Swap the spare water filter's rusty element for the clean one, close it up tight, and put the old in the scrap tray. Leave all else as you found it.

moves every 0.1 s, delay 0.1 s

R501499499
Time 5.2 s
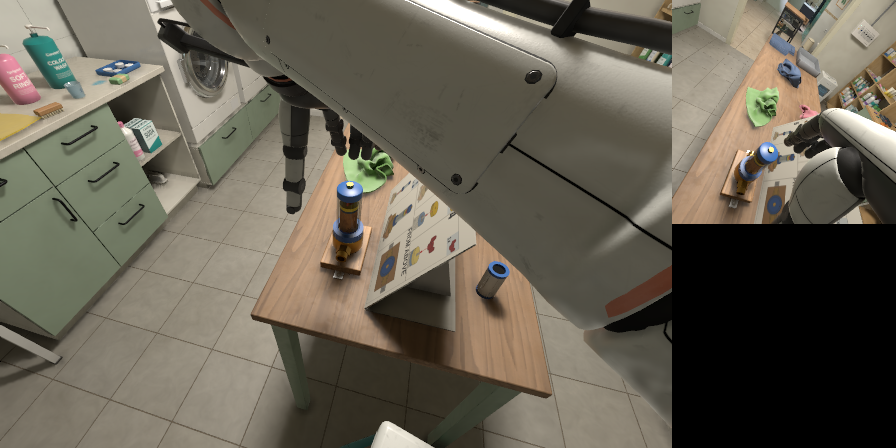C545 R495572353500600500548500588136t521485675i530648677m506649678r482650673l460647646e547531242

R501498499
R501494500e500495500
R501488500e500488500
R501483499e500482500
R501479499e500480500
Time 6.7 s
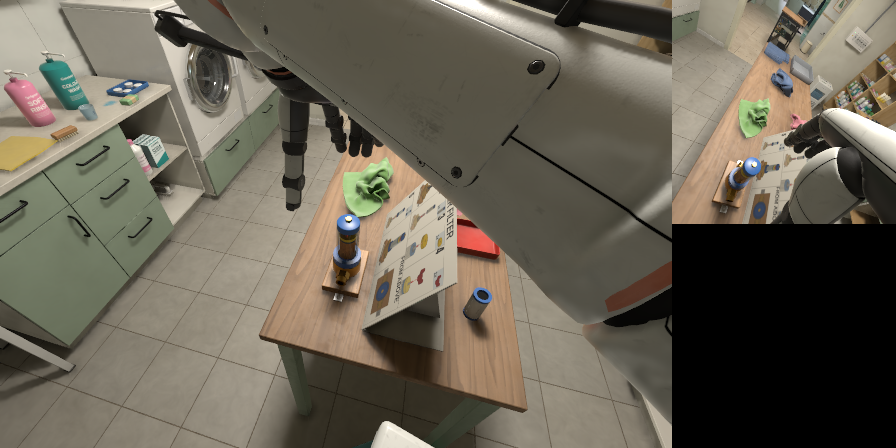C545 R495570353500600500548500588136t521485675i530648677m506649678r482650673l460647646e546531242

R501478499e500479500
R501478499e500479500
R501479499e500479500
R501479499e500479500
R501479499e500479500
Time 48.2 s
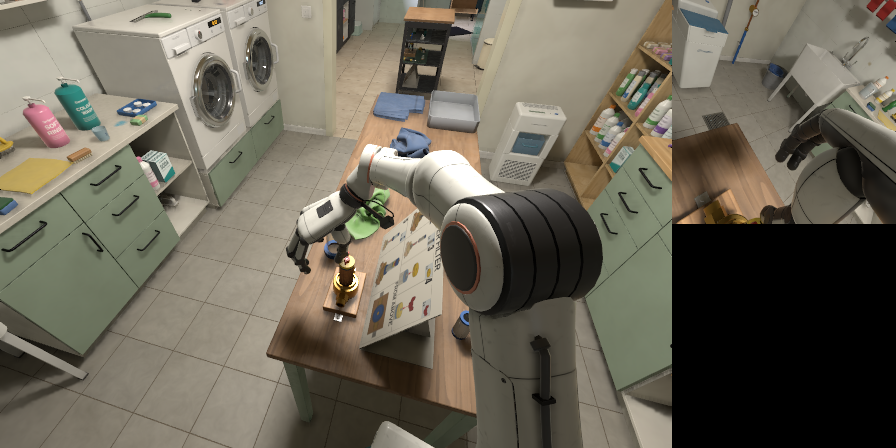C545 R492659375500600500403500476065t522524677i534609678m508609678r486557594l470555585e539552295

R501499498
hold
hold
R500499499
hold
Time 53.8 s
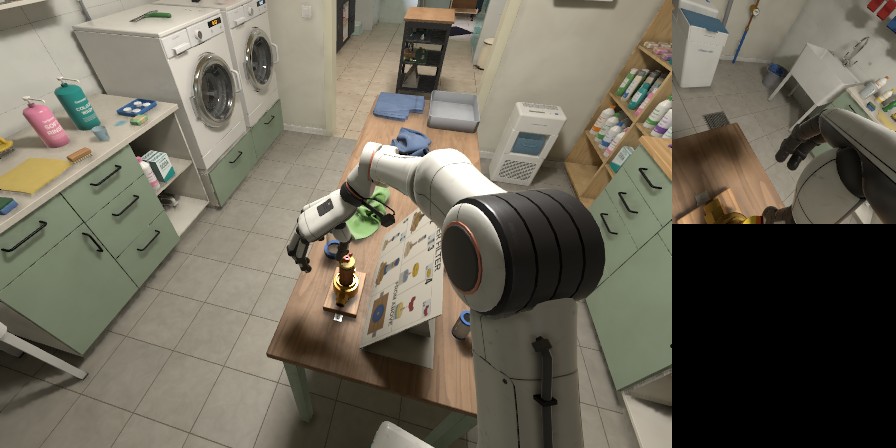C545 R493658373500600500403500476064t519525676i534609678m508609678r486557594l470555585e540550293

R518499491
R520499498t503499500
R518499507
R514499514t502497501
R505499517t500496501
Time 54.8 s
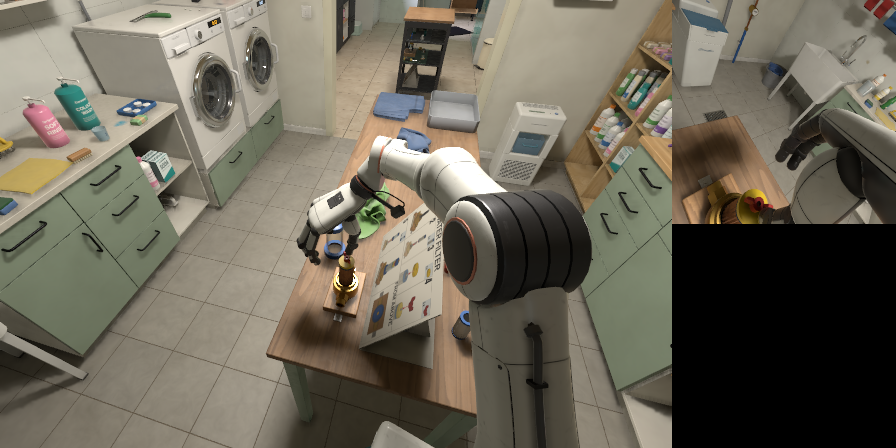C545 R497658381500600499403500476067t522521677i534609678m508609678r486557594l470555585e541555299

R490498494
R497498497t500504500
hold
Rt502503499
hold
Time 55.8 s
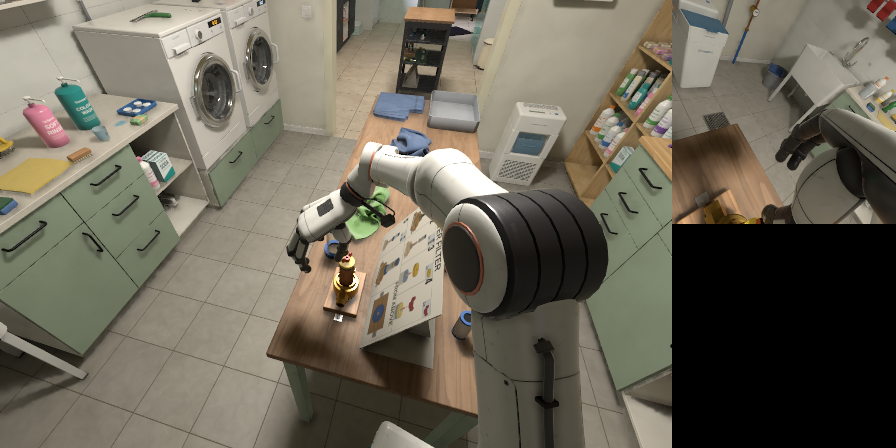C545 R493658373500600500403500476062t520526676i534610678m508609678r486557594l470555585e540550293

R519499492
R519499500t500498500
R517499507
R515499510
R514499510
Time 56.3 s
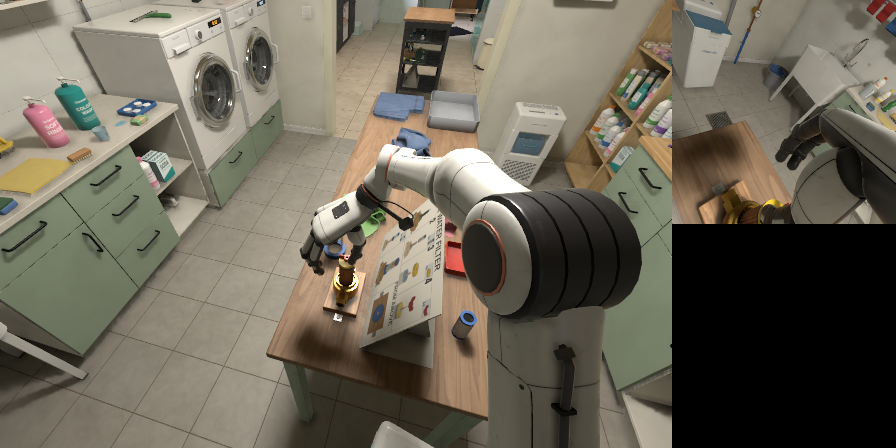C545 R502657374499600500403500476064t522524676i534610678m508609678r486557594l470555585e543550293

R514501508
R513503506
R510506504
R505510502
R502512501
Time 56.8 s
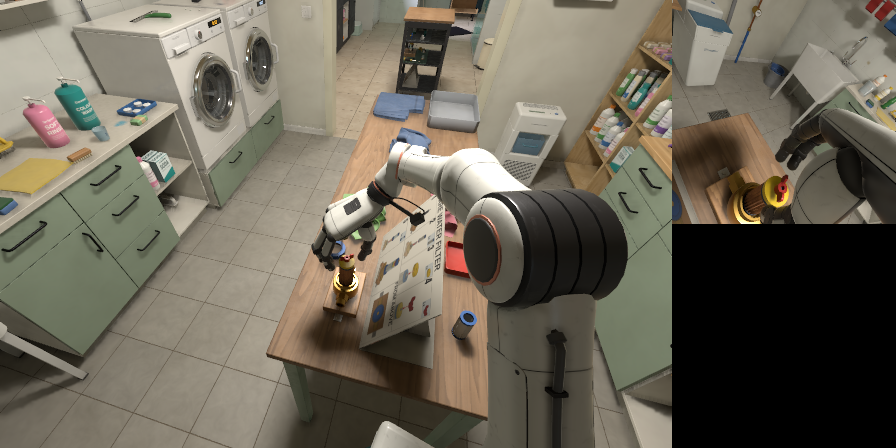C545 R508660378500600500403500476064t522524676i534610678m508609678r486557594l470555585e545552296

R501513501
R501513501
R501513500
R501508500
R501503499
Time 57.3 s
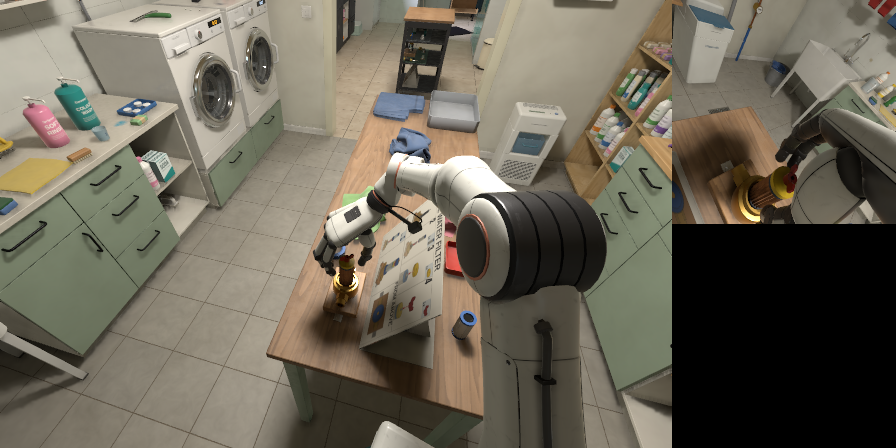C545 R508668379500600500403500476064t522524676i534610678m508609678r486557594l470555585e545555300

R501499499
hold
Rt499501500i500498499
Rt499504500i500494499m500496500
Ri500495500
Rt500504500m501496500
Rt500503500i500496500m501496500
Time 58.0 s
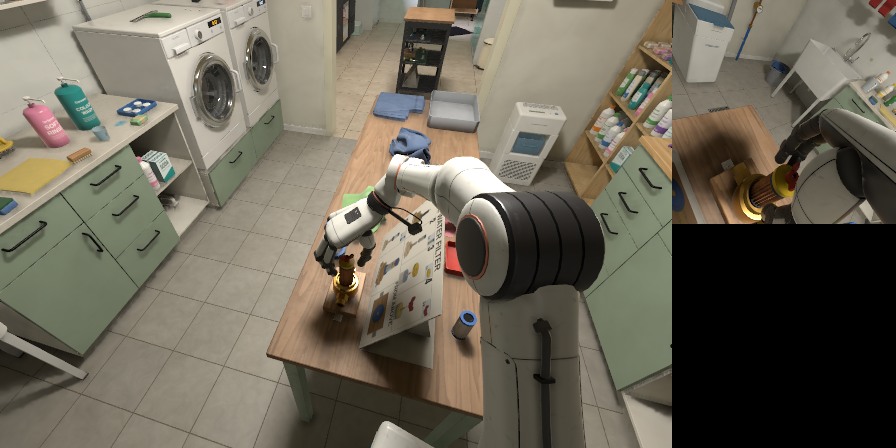C545 R508668379500600500403500476057t521527676i534605677m508606678r486557594l470555585e545555300

Rt500503500i500495500m500496500
Rt500503500m500496500
Rt500503500i500496500m500496500
Rt500503500i500496500m500496500
Rt500503500i500496500m500496500
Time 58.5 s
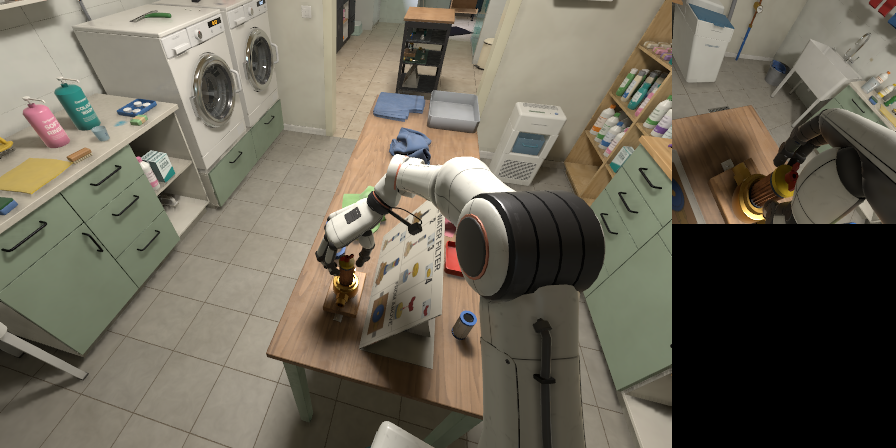C545 R508668379500600500403500476046t521532676i534598678m509600678r486557594l470555585e545555300

Rt500503500i500496500m500496500
Rt500504500i500496500m500496500
Ri500496500m500496500
Rt500504500i500496500m500496500
Rt500504500i500496500m500496500
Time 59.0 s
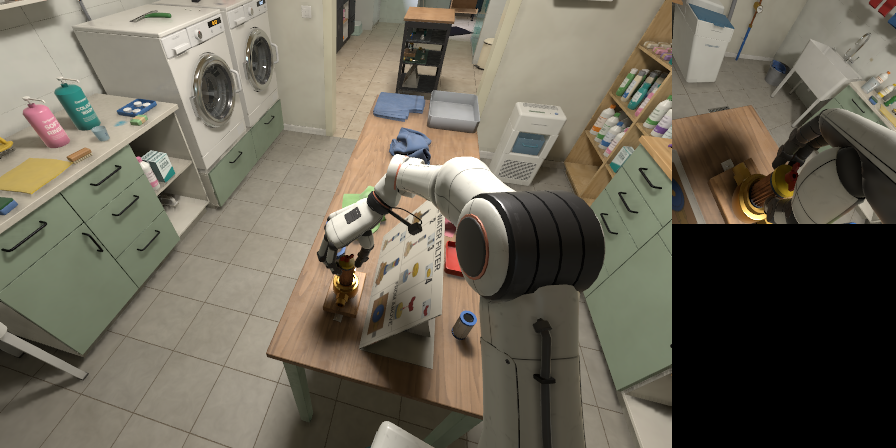C545 R508668379500600500403500476035t521536676i534592678m509594678r486557594l470555585e545555300

Rt500504500i500495500m500495500
Rt500501500i499499500m500499500
Rt501510498i499496499m500496498r500500498l500501498
Rt502520495i498492497m499492496r500500496l501500496
Rt502525493i498489496m499489495r500500496l501501496
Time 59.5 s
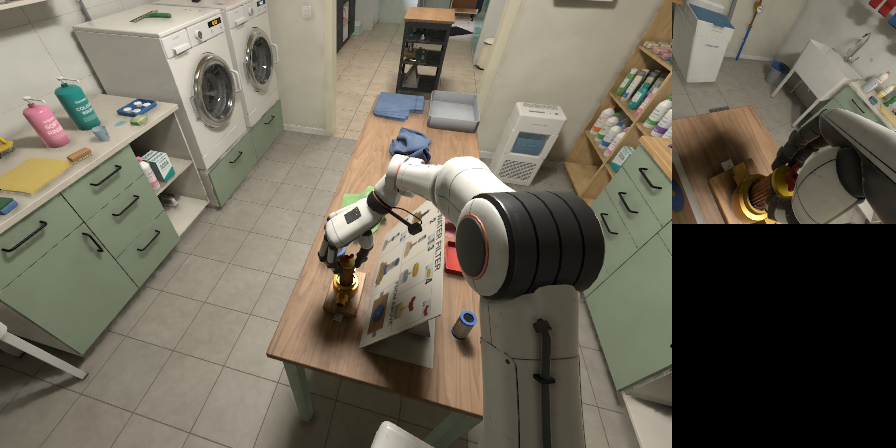C545 R508668379500600500403500476030t522539676i534589678m509592678r486557592l470556583e545555300

Rt502523493r500500496l501501496
R500493498t501524493i498488497m500488496r500500496l501501496
R500484498r500501496
R501473499r500501496l500501497
R501464499r500501496l500501497
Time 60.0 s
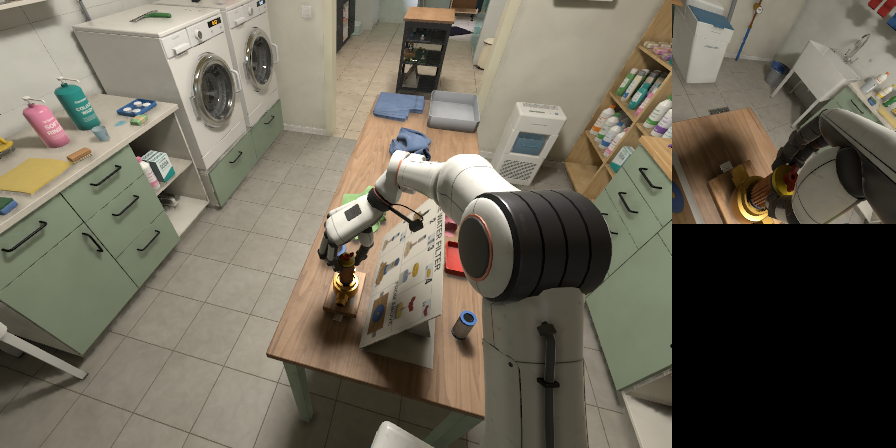C545 R508662379500600500403500476029t522540676i533589678m509591678r486558586l470557577e545553298

R501455499
R500450498r500501496l500501497
R496457493
R489470485
R482494478r499502498l500501499
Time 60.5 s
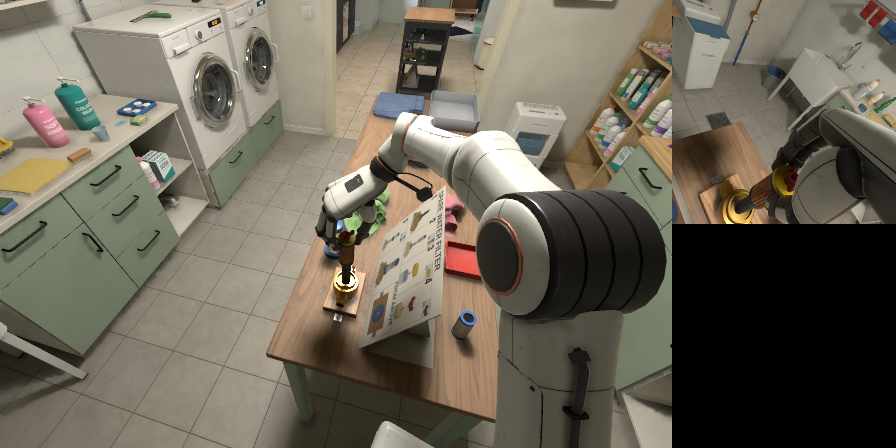C545 R506640376500600501403500476029t521540676i533589678m509591678r486558581l469559573e545547289

R478518472
R477533470
R476534469
R475534469
R476533469
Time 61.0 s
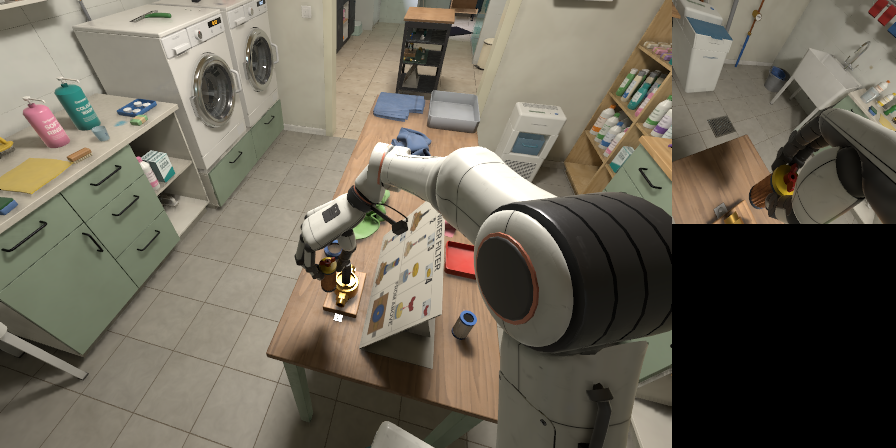C545 R493655361501600500403501476029t521540676i533589678m509591678r486560580l469560572e541543283

R477534470
R479533472
R483532478
R488532484
R493530490
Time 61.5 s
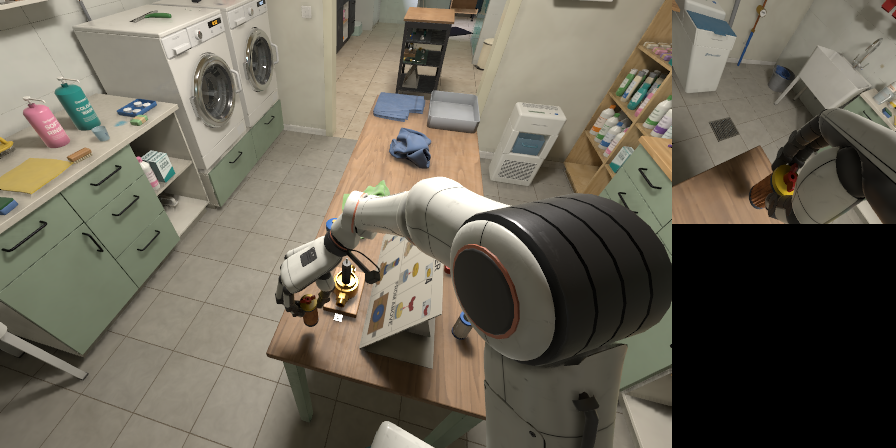C545 R483674348501600500403501476029t521540676i533589678m509591678r486560580l469560572e536544284

R497525495
R499520498
R500514499
R501507499
R501501499
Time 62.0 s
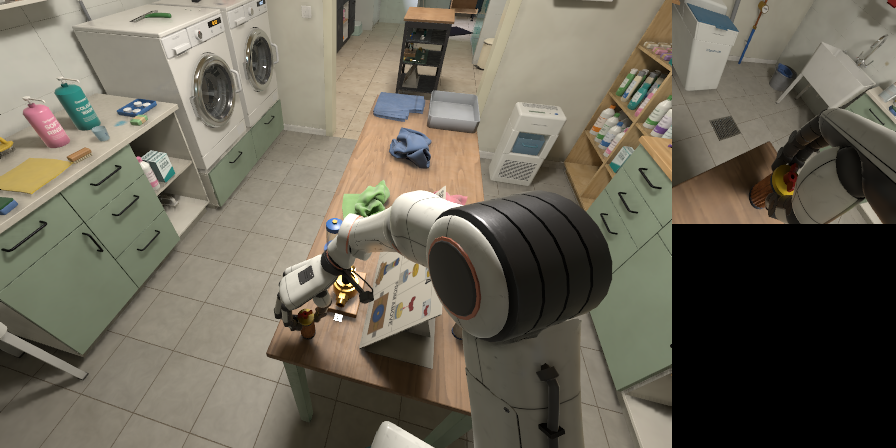C545 R482684347500600500403500476029t521540676i533589678m509591678r486560580l469560572e534548288

R501500499
hold
Rt501521494i499489496m499489496r500501500
Rt500510498i500495499m500495499
Rt500499500i500501500m501500500r500499500
Rm500501500r500499500
Rt500499500i499502500m500502500
Rt500499500i499502500m500502500
Rt500497500i500504500m500504500
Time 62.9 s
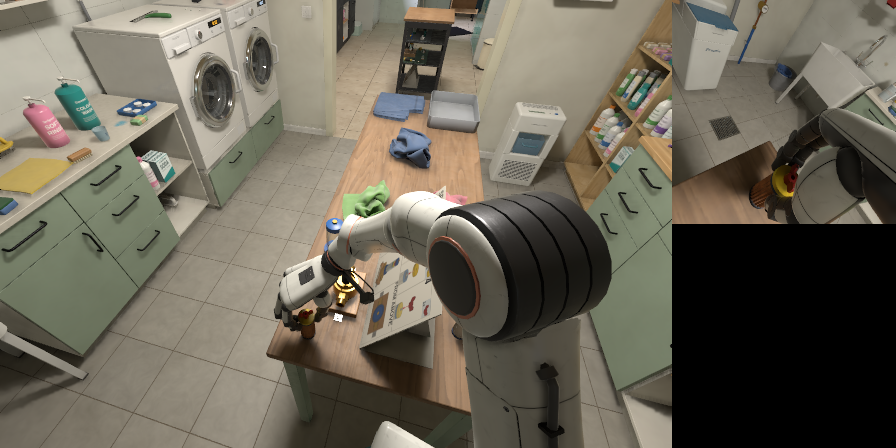C545 R482684347500600500403500476033t521538676i533591678m509593678r486559580l469560572e534548289

Rt500490500i500513500m500509500r500500505l501497504
Rt500489500i500513500m500510500r500499505l500498504
Rt500493500i500510500m500508500r500498510l501497508
Rt500498500l501499504
Rr500499506l501500502
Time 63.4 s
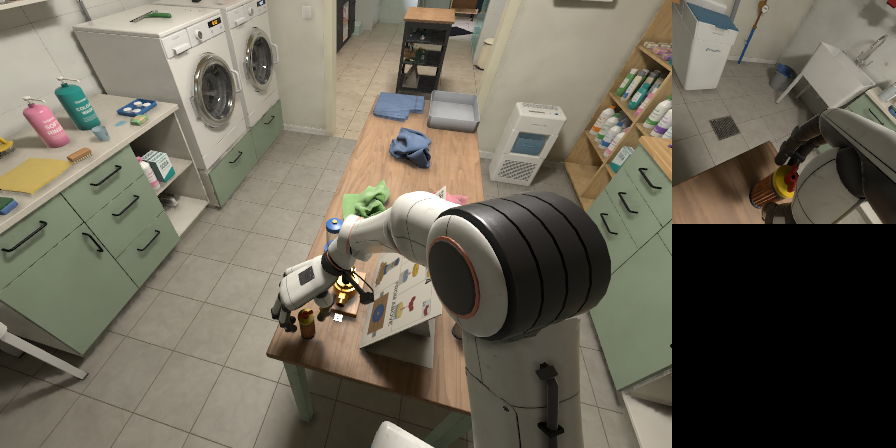C545 R482684347500600500403500476055t521527676i533604678m509604678r486558586l469557577e534548289

Rr500500503l500500502
R501490499500503500500r500500503
R501478499500507500500
R500464499500512500500l501500502
R500456498500515500500l501500502
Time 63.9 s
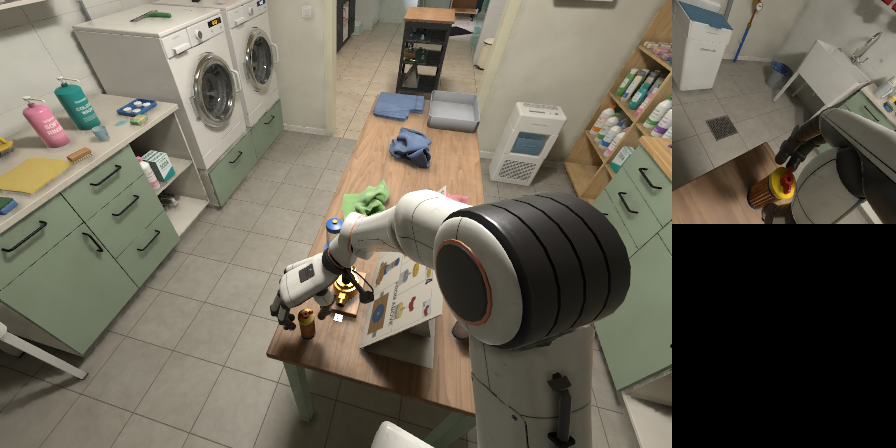C545 R482678347500600500401500484056t521528677i533605678m509605678r486557593l469556582e536543282

R501449498500516500500
R502447498500517500500l500499502
R505447499500517500500
R509448499500517500500
R516449499500518500500
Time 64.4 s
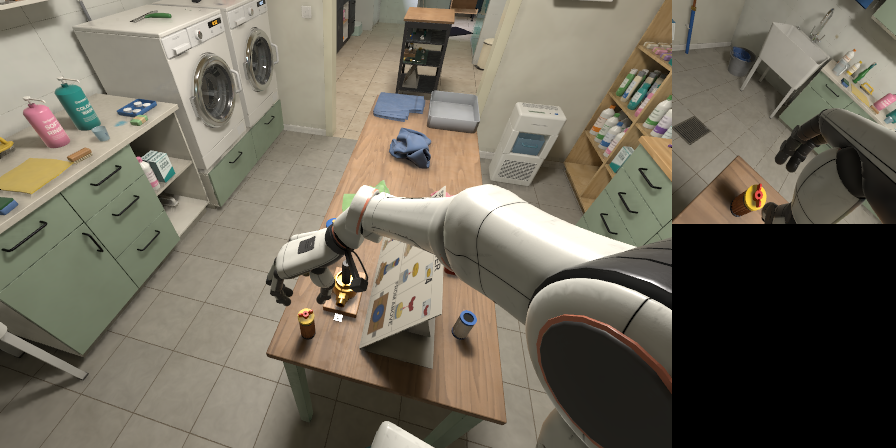C545 R483651347500600500401500516056t521528677i533605678m509605678r486557594l469555585e543533258

R523452498499517500500
R530457499499517499500
R537462500500517499500
R543468499500517499500
R547474498499517499500
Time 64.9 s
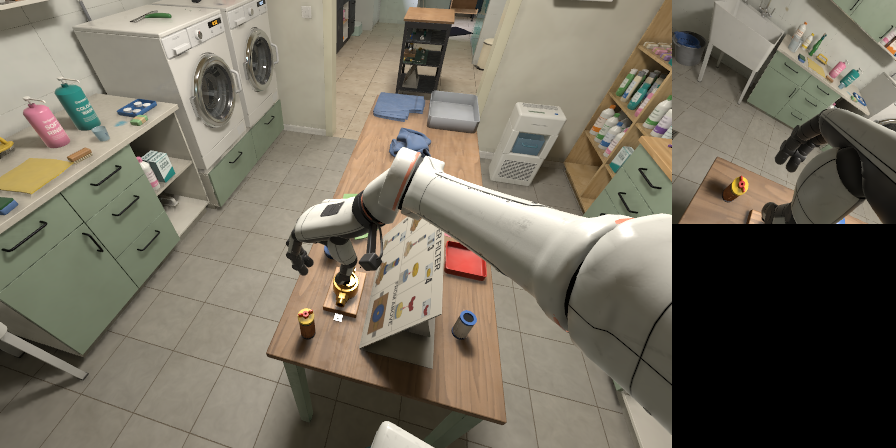C545 R496628347499600501411499545056t521528677i533605678m509605678r486557594l469555585e549531240

R549479499499518499500
R551484499499518499500
R553485499499517498500
R554486499499517498500
R554488500499518498500
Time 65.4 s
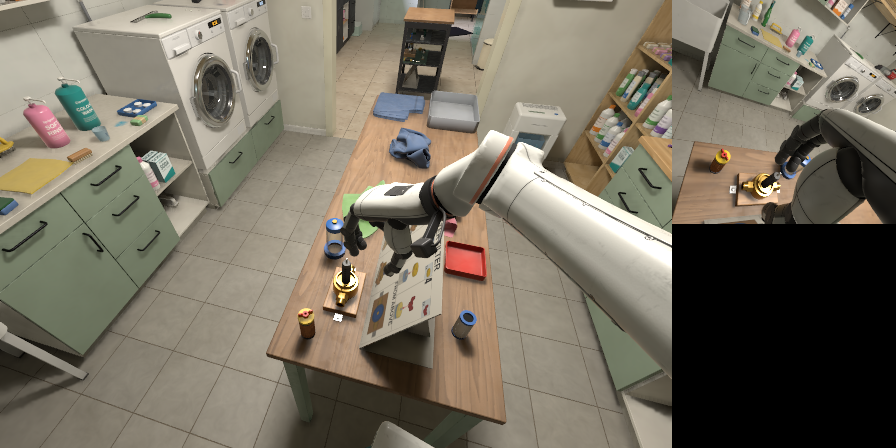C545 R525616346498600501433498574056t521528677i533605678m509605678r486557594l469555585e547533222

R554491499499517498500
R554494499500516498500
R554498500500515498500
R554504500499510498500
R554510500
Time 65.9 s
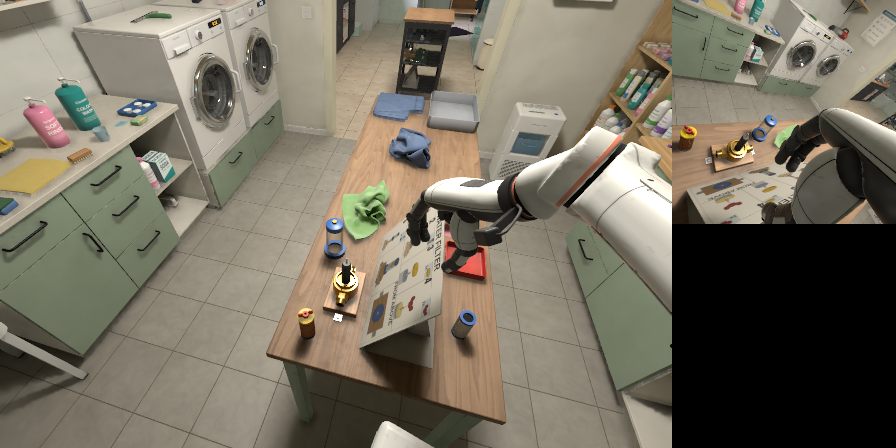C545 R553612346498600501459498591056t521528677i533605678m509605678r486557594l469555585e542533221

R552519500
R547526500
R541535500
R536542499
R528548499
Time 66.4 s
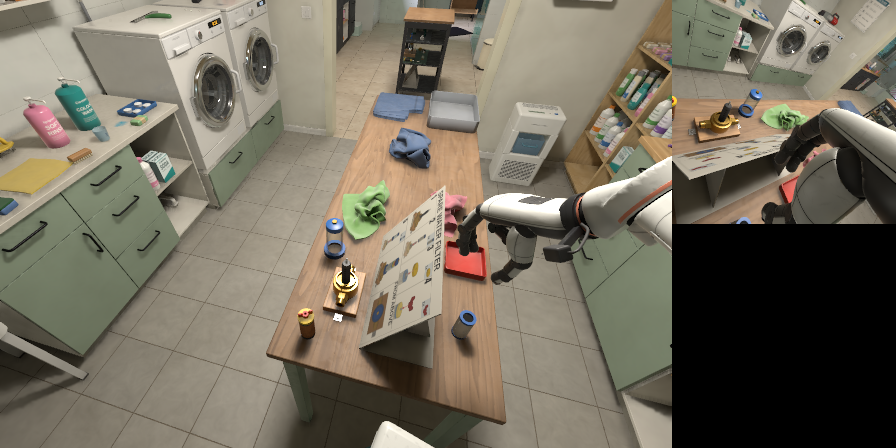C545 R578626346498600500460499592056t521528677i533605678m509605678r486557594l469555585e546531235

R521550500
R515551500
R510552499
R506550499
R503547499
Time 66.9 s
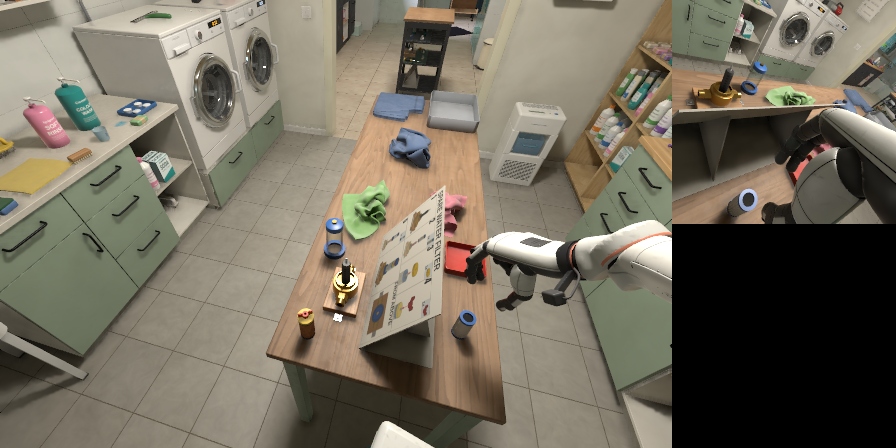C545 R587653346499600499460500592056t521528677i533605678m509605678r486557594l469555585e556532249

R501540499
R500534499
R500527499
R500520499
R500512500
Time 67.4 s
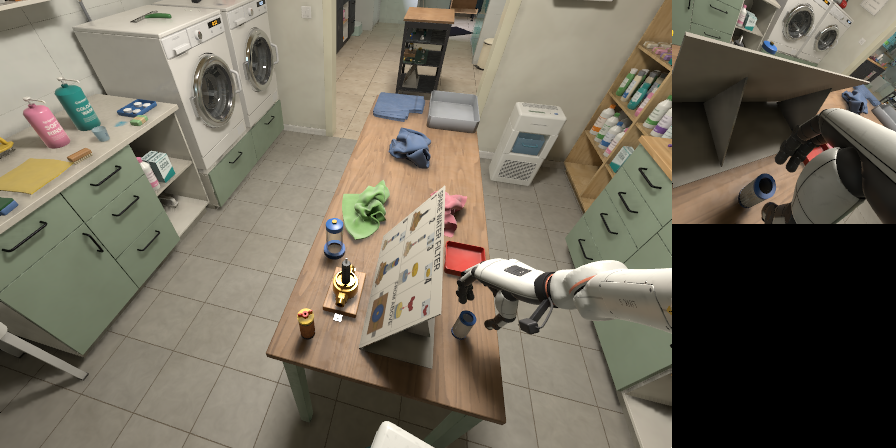C545 R588671345499600499460500592057t521528677i533605678m509605678r486557594l469555585e563534259

hold
hold
R500499499
hold
hold
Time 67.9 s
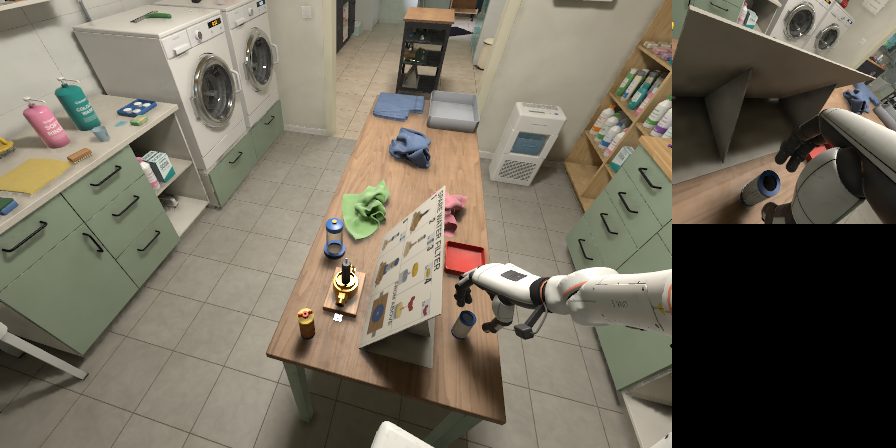C545 R588674346500600500460500592057t521528677i533605678m509605678r486557594l469555585e564535260

hold
R500500500
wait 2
R500500499
hold
R499502500
R496508501
